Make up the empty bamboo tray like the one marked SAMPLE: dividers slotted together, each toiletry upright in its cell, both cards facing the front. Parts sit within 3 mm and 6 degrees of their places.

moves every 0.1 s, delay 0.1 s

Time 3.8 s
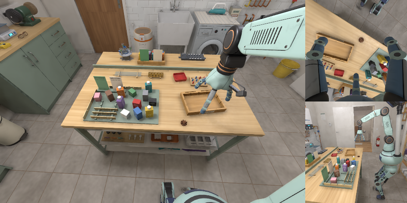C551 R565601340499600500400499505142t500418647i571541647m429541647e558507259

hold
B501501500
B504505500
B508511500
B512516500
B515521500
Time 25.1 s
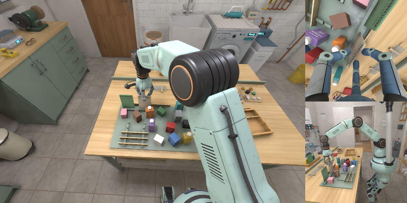C551 R490635371500600496505504600032t500476646i521512646m479512647e527539302

Rt500504500i496497500m504497500
Rt500504500i496497500m504497500
Rt500504500i496497500m504497500
Rt500504500i496498500m505498500
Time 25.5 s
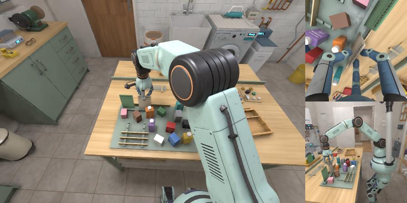C551 R490635371500600496505504600021t500482646i516510646m484509647e527539302

Rt500504501i496498500m505498500
Rt500504501i496498500m505497500
Rt500505500i496497500m505497500
Rt500506500i496497500m505497500
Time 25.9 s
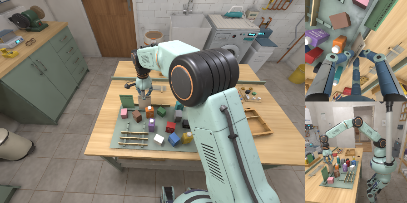C551 R490635371500600496505504600010t500487647i512507647m489506647e527539302

Rt500502500i496497500m501499500
Rt500500499i495497500
Ri494497499m500499499
Rt500507497i495497497m507496496
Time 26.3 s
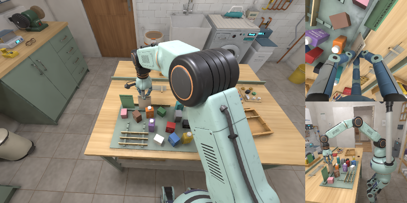C551 R490635371500600496505504600005t500488648i508505648m492505648e527539302

Rt500513495i491494493m514492492
Rt500518491i485490488m519488487
Rt500517491i483488487m518488487
Rm517487487
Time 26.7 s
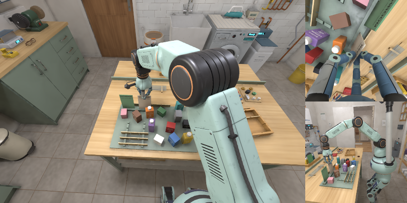C551 R490635371500600496505504600000t500491647i506505646m494505646e527539302

Ri484488487
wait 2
R500493500
R500484500
R502475500
R507469499
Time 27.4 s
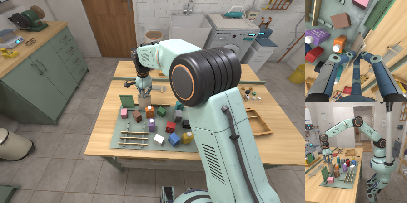C551 R490631371500600496505504600000t500491647i506504646m494505646e527538301

R521467498500499500500i485487488m516486487
R536471497
R547473496500498499500
R550475496
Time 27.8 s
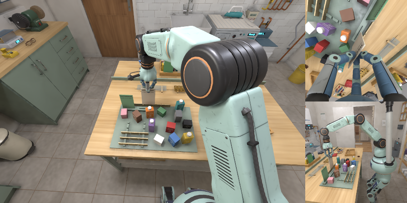C551 R499618370500600496504504600000t500491647i506504646m494504646e533531297

R550476496500498498500
R549477496500498498500
R550478495500498498500
R552481495500498499500
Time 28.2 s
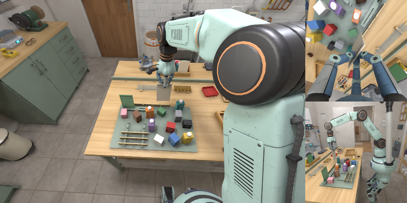C551 R521607369502600497501503600000t500491647i506504646m494504646e543523290

R552487496500498499500
R554493496500498498500
R554499496500498498500i486487488m516485487
R555503495500498498500
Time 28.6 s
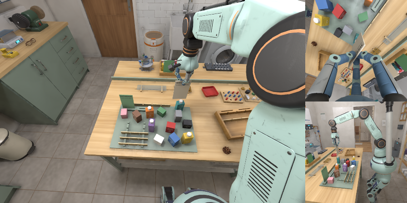C551 R544601367503600498497502600000t500491647i506504646m494504646e552518285

R554507495501498498500
R553511495501498498500
R554513496500498498500
R553514496500498498500
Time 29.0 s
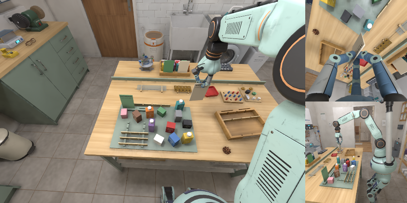C551 R568604365505600499494501600000t500491647i506504646m495504646e559517283

R554515496501497498500
R554515495
R554515495500498499500
R553515496501498498500i487487489m515485488
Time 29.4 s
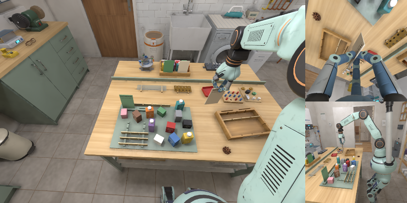C551 R591611363506600500491501600000t500491647i506504646m495504646e566519284

R552517496501498498500
R549517496501498498500
R538518497500498499500
R525517498500499499500
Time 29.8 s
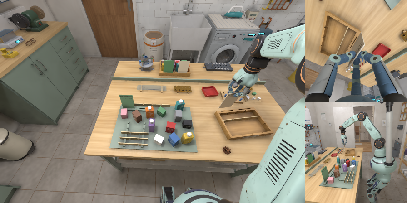C551 R614618362508600501488500599000t500490647i506504646m495504646e575523288

R511510499
hold
R500500500
hold
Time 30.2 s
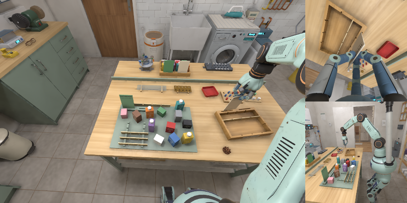C551 R620622361508600501487500599000t500490647i506504646m495504646e579525290

hold
R499500500
Ri488487490m514485488
hold
hold
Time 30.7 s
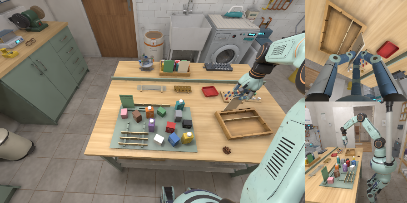C551 R620623361509600501487500599000t500490647i506504646m495504646e579525290

R500503506498501499500
R500506511497502498500
R501507509
R501504503
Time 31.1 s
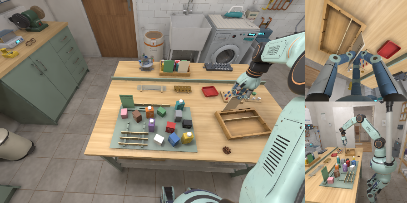C551 R620624364510599498489503599000t500490647i506504646m495504646e579528292

R500503499
R500503499t500517490m513484488
hold
R500501500
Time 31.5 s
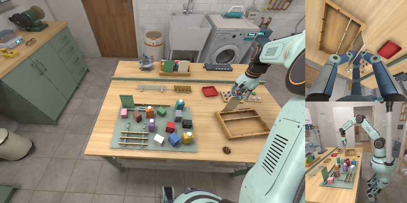C551 R620626364510599498489503599000t500490647i506503646m494503646e579528293

hold
hold
R500501500
R499503500i489487490
R499506500
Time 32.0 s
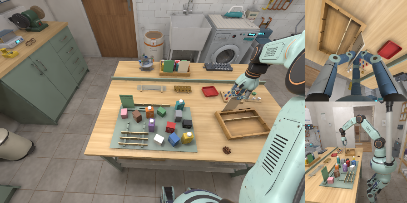C551 R620626364510599498489503599000t500490647i506503646m494503646e579529293

R500507500
R499505500
R498502500500500501500
R501503500499500503500
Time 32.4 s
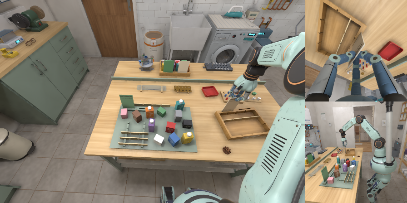C551 R620629364510599498489503599000t500490647i506503646m494503646e579529294

R505505501499500505500
R505504501500500504500i490487491m512484489
hold
hold
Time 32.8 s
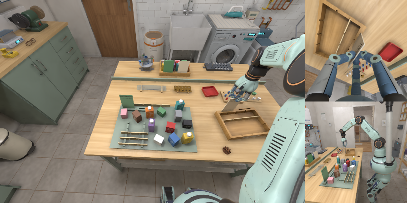C551 R621630364505600497489503599000t500490647i506503646m494503646e581531295

hold
R502506500499500501500
R504512501497500502500
R504513501497500502500
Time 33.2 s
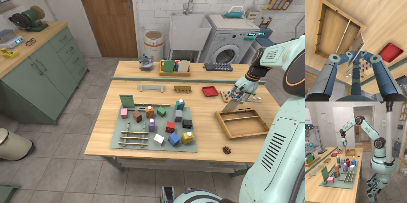C551 R622632364504600496489504599000t500490647i506503646m494503646e582532296

R503510500498500502500
R501506499
hold
hold
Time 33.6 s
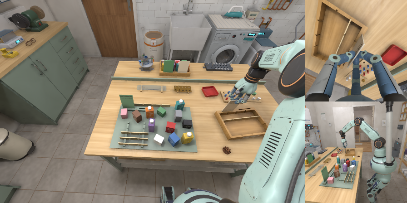C551 R623635364502600494488506599000t500490647i506503646m494503646e584535299

Rt500510495i495493496m506493495
Rt500500501i499500500m501500500
Rt500498500i502501500m498501500
Rt500496500i504502500m497502500
Rt500491499i509505500m491505500
Rt500489498i511506500m487507500
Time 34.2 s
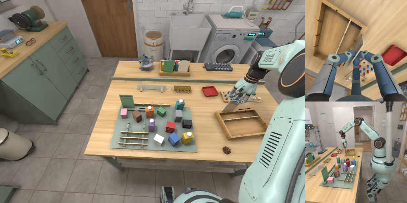C551 R622635364502600494488507599005t500487648i508505646m493505646e584535299

Rt500494499i508505500m491505500
hold
Rt500501500
Rt500501500
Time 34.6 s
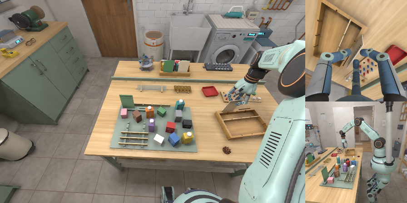C551 R622635364502600494488507599026t500478646i518510646m482511646e584535299

hold
hold
R500492500t500497500i502501500m498501500
R500484500
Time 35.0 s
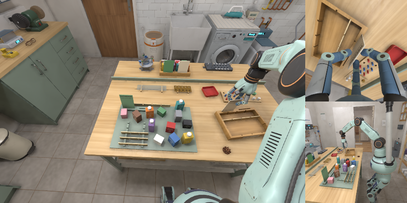C551 R622635364502600494488506599027t500479646i518511646m482511646e584535299

R499475500t500498500
R496472500
R484479502500501500500
R471489504m499500500
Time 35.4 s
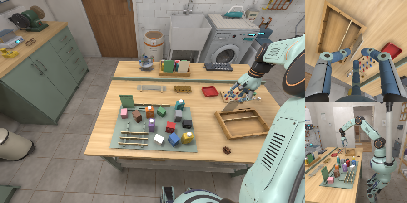C551 R622626364502600494488506599031t500476647i520512646m480512646e583532296

R458497505501502500500
R451503505
R448506506501502501500
R447507506501502501500
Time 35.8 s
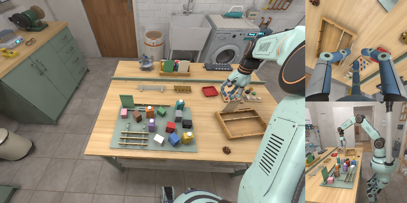C551 R605623366502600495491505599032t500476647i520512646m479512646e575528294

R447507506501502501500
R449508506501502501500
R449508506
R448507506501502500500
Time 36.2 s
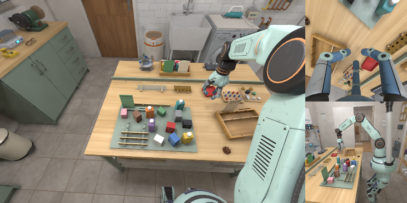C551 R582627369501600496494504600032t500476647i520512646m479512646e566526294

R448507506501502501500
R448507505501502501500
R449508506501502501500
R449509506501502501500
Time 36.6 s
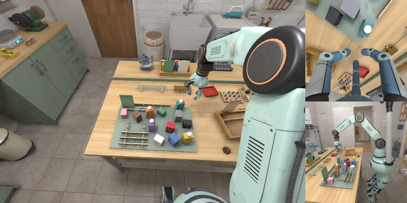C551 R559630371501600497497503600032t500476647i520512646m479512646e557526296

R449511506501502501500
R448512505
R450514505501502501500
R451516506
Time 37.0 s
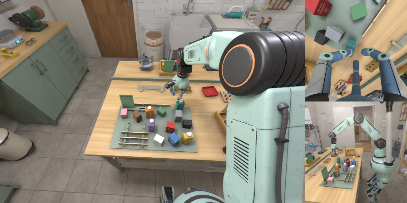C551 R537634373501600498499502600032t500476647i520512646m479512646e548530299

R450518506501502501500
R450518506
R453519505501502500500
R457521505
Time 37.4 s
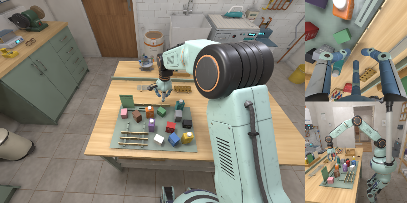C551 R515642375500600499502501600032t500476647i520512646m479512646e538537304

R470521503501501501500
R485519502
R494511501
R499504500
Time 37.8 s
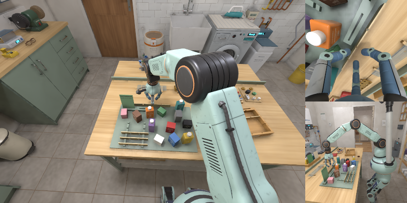C551 R502650377500600500504500600032t500476647i520512646m479512646e531544307

hold
hold
hold
R499511500
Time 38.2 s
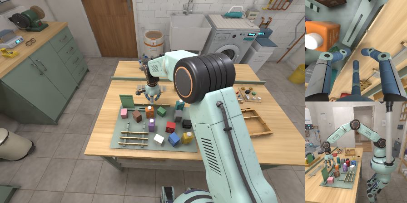C551 R502652377500600500504500600032t500476647i520512646m479512646e531544308

R498521500
R498522501
R499516500
R500509500
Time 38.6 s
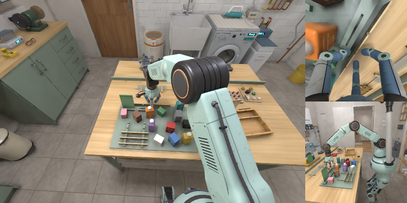C551 R501658377500600500504500600032t500476647i520512646m479512646e530548310

hold
hold
hold
hold
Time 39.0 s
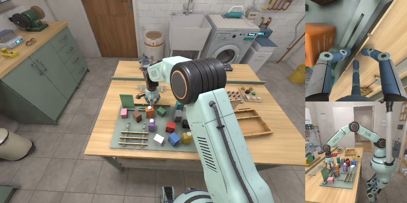C551 R501660377500600500504500600031t500476646i520512646m479512646e529549311

Rt500503500i498499500m503499500
Rt500504500i496498500m504498500
Rt500504500m504498500
Rt500504500i496498500m504498500
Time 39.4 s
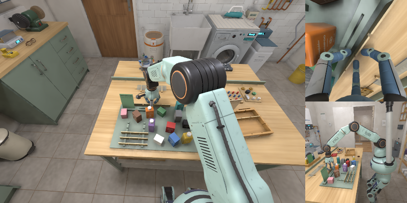C551 R501660377500600500504500600028t500478646i519511646m481511646e529549311

Rt500504500i496498500m504498500
Rt500504500i496498500m504498500
Rt500504500i496498500m504498500
Rt500504500i496497500m504497500
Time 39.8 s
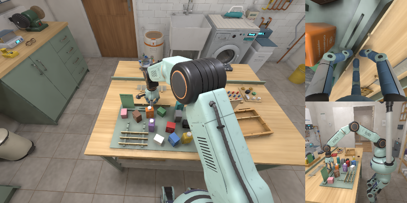C551 R501660377500600500504500600018t500482646i514508646m486508647e529549311

Rt500504500i496497500m504497500
Rt500504500i496497500m504497500
Rt500504500i496498500m505498500
Rt500499500i495497500m505498500
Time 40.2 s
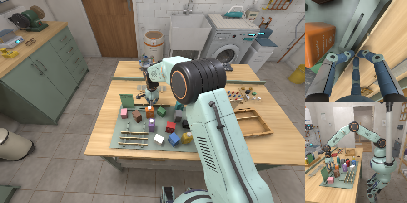C551 R501661377500600500504500600008t500487647i510506647m490506647e529549311

Rt500499500i495497500m500500499
Rt500504499i497498498m503497498
Rt500511496i490494493m510494494
Rt500515493i484491488m517490489
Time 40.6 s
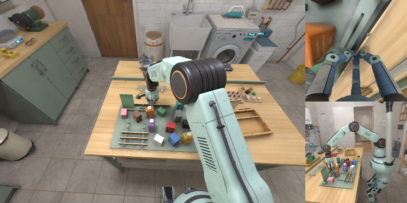C551 R501660377500600500504500600004t500487647i506504647m492505647e529549310

Rt500515491i483489486m518489487
Rt500516491i482489487m518489487
Ri483489487
Rt500515492
hold
R500499500
R500494500
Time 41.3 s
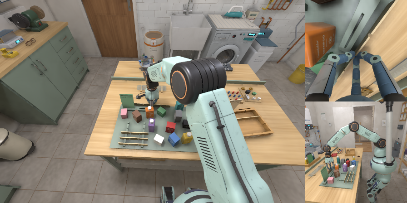C551 R501661377500600500504500600000t500489646i505504646m494504646e529549310

R500487500
R501476499
R502466499
R505457498
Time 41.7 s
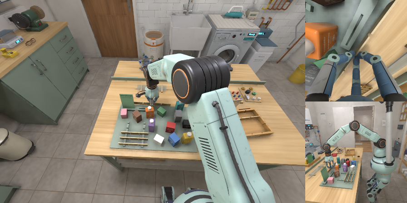C551 R501655377500600500504500600000t500489646i505504646m494504646e530546308

R508451498
R513451497
R519455495
R529466491499499500500
